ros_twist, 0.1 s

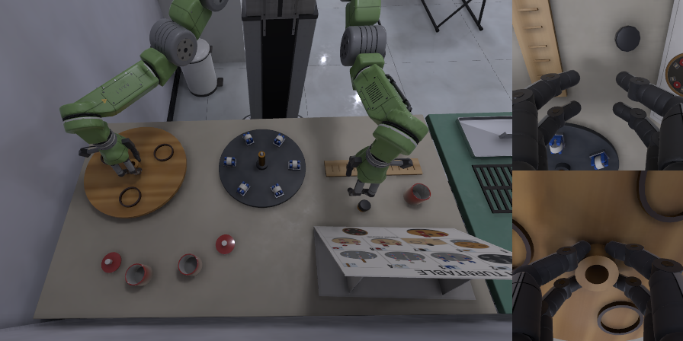R 459 -504 52, 0 0 -100, -96 -28 0, 13, tips 20 -14 145, 18 15 146, -18 18 146, -18 -20 146. L 551 198 104, 0 0 -100, 100 -7 0, 36, tips 18 26 147, 18 -26 147, -18 -26 147, -18 25 146. Base. Camera 829 -74 774, -43 -3 -90, 0 100 -3

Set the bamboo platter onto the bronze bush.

right_twist: {linear: {x: -0.006, y: 0.160, z: 0.072}, angular: {x: -0.01, y: 0.03, z: -0.05}}
right_gripper: {position: 0.000}
right_thumb: {thumb_x: 0.000, thumb_y: 0.000, thumb_z: 0.000}
right_index: {index_x: 0.000, index_y: 0.000, index_z: 0.000}
right_middle: {middle_x: 0.000, middle_y: 0.000, middle_z: 0.000}
right_ring: {ring_x: 0.000, ring_y: 0.000, ring_z: 0.000}
left_twist: {linear: {x: -0.003, y: 0.003, z: 0.001}, angular: {x: 0.00, y: 0.00, z: 0.00}}
left_gripper: {position: 0.036}
left_thumb: {thumb_x: 0.000, thumb_y: 0.000, thumb_z: 0.000}
left_index: {index_x: 0.000, index_y: 0.000, index_z: 0.000}
left_middle: {middle_x: 0.000, middle_y: 0.000, middle_z: 0.000}
left_ring: {ring_x: 0.000, ring_y: 0.000, ring_z: 0.000}
cmd_vel: {linear: {x: 0.000, y: 0.000}, angular: {z: 0.00}}
